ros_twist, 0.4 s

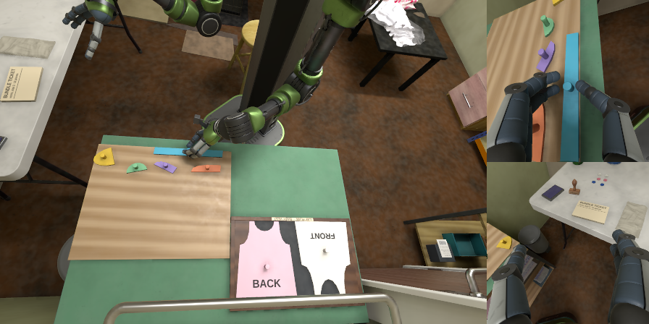R 569 -310 212, 78 -14 -62, -17 -98 0, 126, tips 0 -75 146, 12 74 147, -12 74 147. L 513 117 36, 68 -30 -67, -66 -65 -38, 23, tips 0 20 145, 12 -20 146, -12 -20 146. Base. Camera 695 418 766, -37 -17 -91, -71 69 15

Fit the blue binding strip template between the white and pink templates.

right_twist: {linear: {x: 0.000, y: 0.000, z: 0.000}, angular: {x: 0.00, y: 0.00, z: 0.00}}
right_gripper: {position: 0.126}
right_thumb: {thumb_x: 0.000, thumb_y: 0.000, thumb_z: 0.000}
right_index: {index_x: 0.000, index_y: 0.000, index_z: 0.000}
right_middle: {middle_x: 0.000, middle_y: 0.000, middle_z: 0.000}
left_twist: {linear: {x: -0.001, y: -0.002, z: -0.004}, angular: {x: 0.00, y: 0.00, z: 0.00}}
left_gripper: {position: 0.012}
left_thumb: {thumb_x: 0.000, thumb_y: -0.014, thumb_z: 0.000}
left_index: {index_x: 0.000, index_y: 0.013, index_z: 0.000}
left_middle: {middle_x: 0.000, middle_y: 0.013, middle_z: 0.000}
cmd_vel: {linear: {x: 0.000, y: 0.000}, angular: {z: 0.000}}
